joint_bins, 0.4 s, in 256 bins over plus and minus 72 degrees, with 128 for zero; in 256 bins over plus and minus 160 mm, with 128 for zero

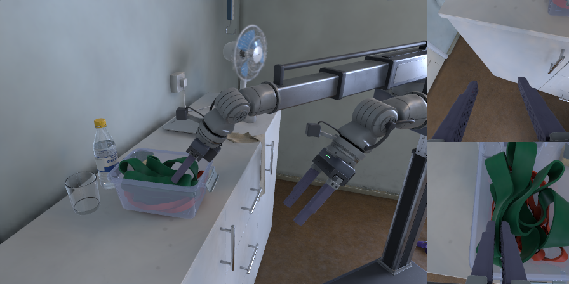R joints -8 188 192 -27 -66 -124, 933 -141 119, 46 -35 -82, -66 -75 -5, 8. L joints -5 78 85 4 -52 161, 757 99 126, 60 -11 -79, -33 -93 -13, 60. Torso joints 804. Camera 1118 504 529, -36 -83 -43, -91 41 -2

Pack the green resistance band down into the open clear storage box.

131 135 135 141 121 116 13 128 128 128 128 128 128 190 128
